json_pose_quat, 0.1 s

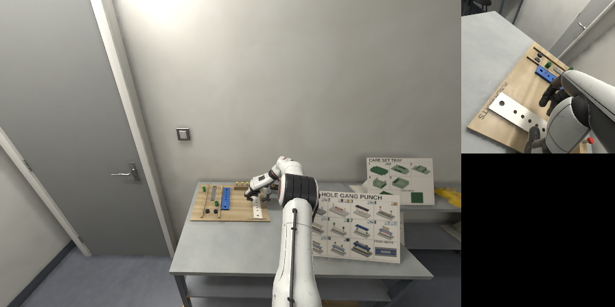R 671 -224 49, 0 0 -100, 34 94 0, 30, tips 23 31 156, 23 102 158, 9 62 105, -14 57 94, -30 55 84. Base. Camera 31 130 756, 85 -24 -46, -27 -96 0
{"arm": {"position": [0.671, -0.224, 0.049], "rotation": [0.000, -0.173, -0.985, 0.001], "gripper": 0.030, "thumb": [0.023, 0.031, 0.156], "index": [0.023, 0.102, 0.158], "middle": [0.009, 0.062, 0.105], "ring": [-0.014, 0.057, 0.094], "little": [-0.030, 0.055, 0.084]}, "base": [0.000, 0.000, 0.000]}

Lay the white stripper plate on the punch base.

{"arm": {"position": [0.670, -0.223, 0.040], "rotation": [-0.001, -0.175, -0.985, 0.000], "thumb": [0.022, 0.031, 0.156]}}
